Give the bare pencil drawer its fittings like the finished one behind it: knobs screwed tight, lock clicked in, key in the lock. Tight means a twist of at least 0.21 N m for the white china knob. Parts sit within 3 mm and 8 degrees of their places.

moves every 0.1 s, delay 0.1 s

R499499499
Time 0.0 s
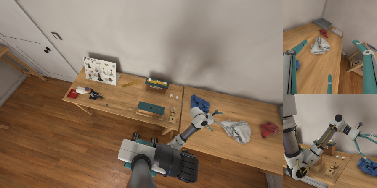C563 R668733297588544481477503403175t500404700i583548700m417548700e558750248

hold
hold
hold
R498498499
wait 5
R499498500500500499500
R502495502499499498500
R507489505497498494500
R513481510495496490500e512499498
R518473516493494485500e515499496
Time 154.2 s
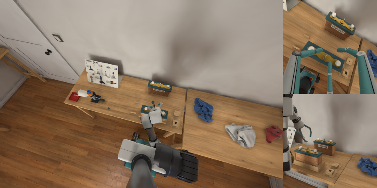C563 R537740338512584553597502474059t500464699i531518699m469518699e539749245

hold
R499499500
hold
hold
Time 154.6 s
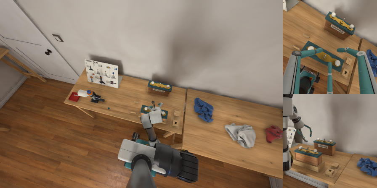C563 R537740338513584552597502474059t500464699i531518699m469518699e538749245

hold
hold
hold
hold
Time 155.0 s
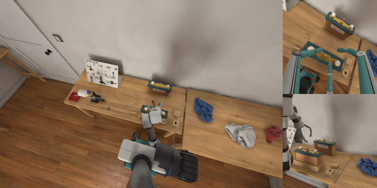C563 R537740338513584553597502474059t500464699i531518699m469518699e538749245

done
